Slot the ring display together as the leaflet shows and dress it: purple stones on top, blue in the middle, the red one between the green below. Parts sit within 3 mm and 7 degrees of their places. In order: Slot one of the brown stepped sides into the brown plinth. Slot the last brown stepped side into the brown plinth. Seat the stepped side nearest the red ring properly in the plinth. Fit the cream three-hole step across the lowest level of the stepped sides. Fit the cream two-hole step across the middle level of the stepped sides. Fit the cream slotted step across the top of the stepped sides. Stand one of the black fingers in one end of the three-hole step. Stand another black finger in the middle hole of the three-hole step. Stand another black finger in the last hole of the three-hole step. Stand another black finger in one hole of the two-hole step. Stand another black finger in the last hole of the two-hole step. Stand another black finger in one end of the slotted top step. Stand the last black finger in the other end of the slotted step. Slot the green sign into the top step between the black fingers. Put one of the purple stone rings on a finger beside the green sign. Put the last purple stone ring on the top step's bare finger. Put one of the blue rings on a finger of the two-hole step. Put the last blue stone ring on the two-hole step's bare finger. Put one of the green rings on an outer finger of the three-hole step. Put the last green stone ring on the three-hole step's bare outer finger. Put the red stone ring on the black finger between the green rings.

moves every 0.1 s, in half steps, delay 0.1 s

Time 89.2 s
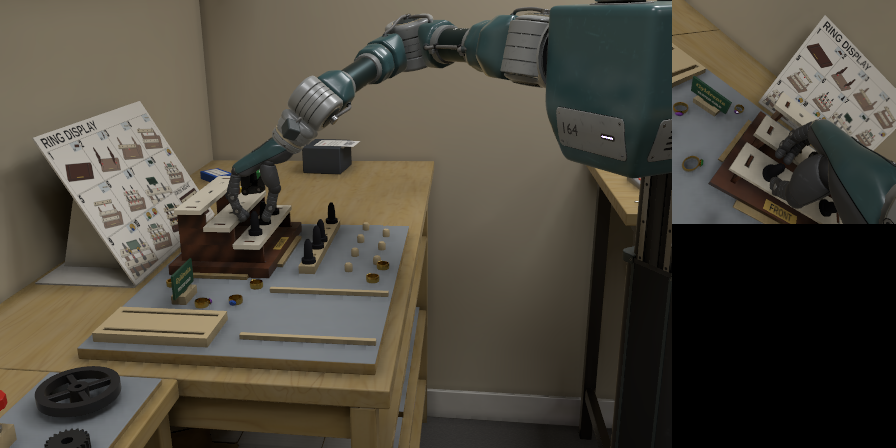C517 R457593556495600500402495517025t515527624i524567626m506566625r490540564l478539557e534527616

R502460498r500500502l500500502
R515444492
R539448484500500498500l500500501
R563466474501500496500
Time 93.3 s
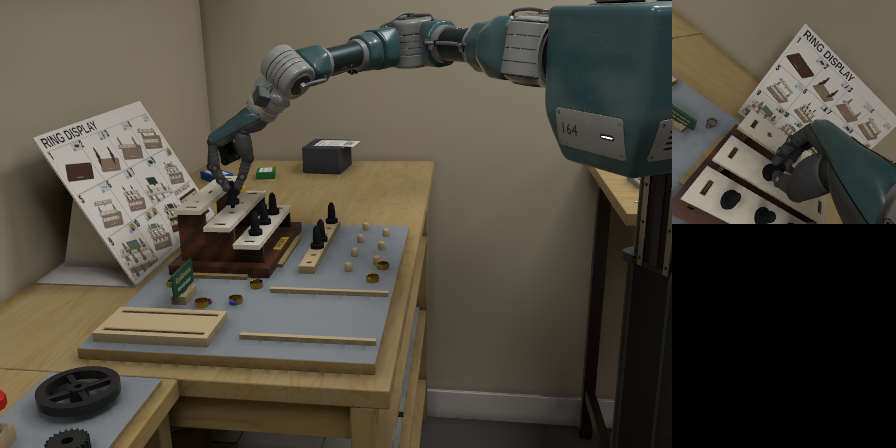C517 R447581564497600501401497517004t515536624i524554625m506556625r490542556l478541551e534526616

hold
hold
R502500498
R500504502
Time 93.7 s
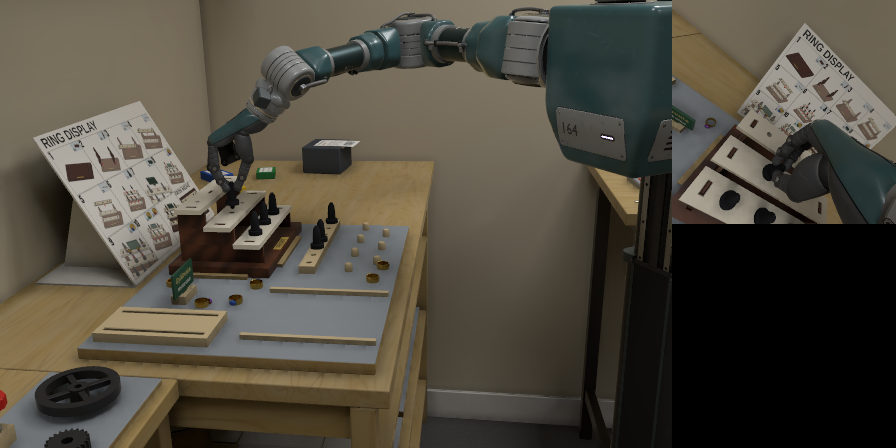C517 R447582565497600501402496517004t515536624i524554625m506556625r490542556l478541551e534526616

R498506502
R500508500
R502508498
R504510499
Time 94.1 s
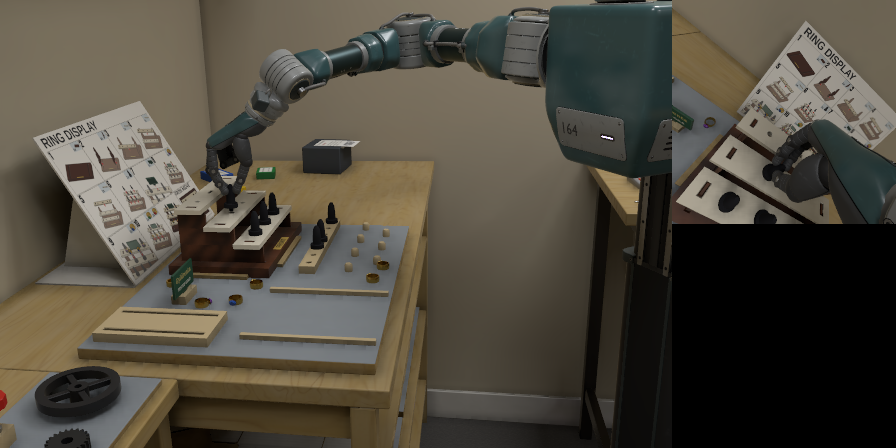C517 R446583565497600501402496517004t515536624i524554625m506556625r490542556l478541551e534526616

R504510499
R502510498
R502508498
hold
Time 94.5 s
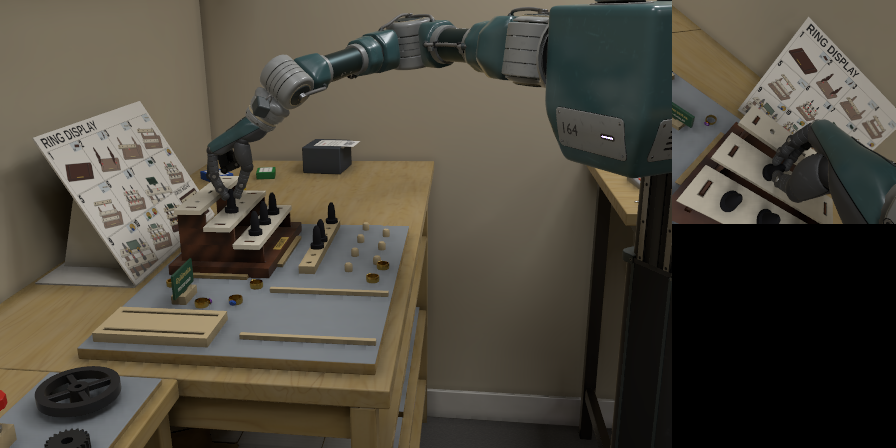C517 R446585565497600501402496517004t515536624i524554625m506556625r490542556l478541551e534527616

hold
hold
Rt501507498i499496499m500496498r500501499
Rt500502499i500499499m500499499r500501500
